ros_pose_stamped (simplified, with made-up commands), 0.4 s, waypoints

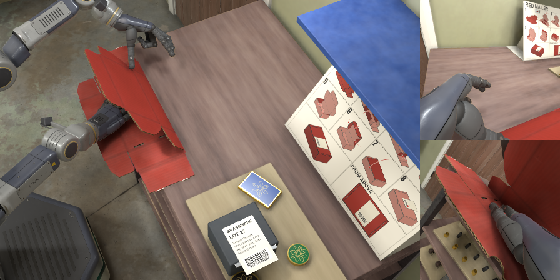R 442 35 712, 36 13 -93, 80 48 37, 30, tips 56 104 75, 27 143 97, 5 153 102, -18 143 100, -40 124 84. L 589 121 835, -3 -71 -70, -100 8 -4, 96, tips 19 9 123, 24 -105 124, 6 -107 126, -10 -40 66, -21 -39 59. Base. Camera 320 -788 1878, 24 48 -84, 90 -44 0
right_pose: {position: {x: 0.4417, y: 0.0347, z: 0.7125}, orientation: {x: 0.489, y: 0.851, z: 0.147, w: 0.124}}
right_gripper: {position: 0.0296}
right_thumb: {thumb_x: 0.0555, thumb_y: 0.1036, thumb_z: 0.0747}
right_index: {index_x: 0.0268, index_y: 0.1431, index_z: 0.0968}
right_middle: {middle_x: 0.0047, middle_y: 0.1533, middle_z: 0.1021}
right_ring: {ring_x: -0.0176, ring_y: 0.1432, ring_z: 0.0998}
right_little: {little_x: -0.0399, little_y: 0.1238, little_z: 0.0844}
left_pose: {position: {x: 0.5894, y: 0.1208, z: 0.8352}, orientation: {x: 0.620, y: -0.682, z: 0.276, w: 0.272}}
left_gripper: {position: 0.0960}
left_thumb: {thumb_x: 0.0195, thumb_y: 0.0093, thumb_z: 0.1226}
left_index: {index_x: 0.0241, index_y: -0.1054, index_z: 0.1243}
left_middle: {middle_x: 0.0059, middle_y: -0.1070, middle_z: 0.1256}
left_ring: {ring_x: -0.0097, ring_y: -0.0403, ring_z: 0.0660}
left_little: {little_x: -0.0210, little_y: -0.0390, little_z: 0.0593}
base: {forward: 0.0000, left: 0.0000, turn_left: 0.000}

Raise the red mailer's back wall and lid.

right_pose: {position: {x: 0.4387, y: 0.0336, z: 0.7019}, orientation: {x: 0.491, y: 0.854, z: 0.128, w: 0.115}}
right_gripper: {position: 0.0151}
right_thumb: {thumb_x: 0.0553, thumb_y: 0.1043, thumb_z: 0.0740}
right_index: {index_x: 0.0278, index_y: 0.1367, index_z: 0.1033}
right_middle: {middle_x: 0.0037, middle_y: 0.1473, middle_z: 0.1081}
right_ring: {ring_x: -0.0174, ring_y: 0.1442, ring_z: 0.0958}
right_little: {little_x: -0.0401, little_y: 0.1249, little_z: 0.0835}
left_pose: {position: {x: 0.6654, y: 0.1391, z: 0.8352}, orientation: {x: 0.649, y: -0.648, z: 0.282, w: 0.284}}
left_thumb: {thumb_x: 0.0140, thumb_y: 0.0098, thumb_z: 0.1222}
left_middle: {middle_x: 0.0056, middle_y: -0.1070, middle_z: 0.1257}
left_ring: {ring_x: -0.0098, ring_y: -0.0405, ring_z: 0.0662}
left_little: {little_x: -0.0204, little_y: -0.0389, little_z: 0.0594}
base: {forward: -0.0003, left: -0.0007, turn_left: 0.000}
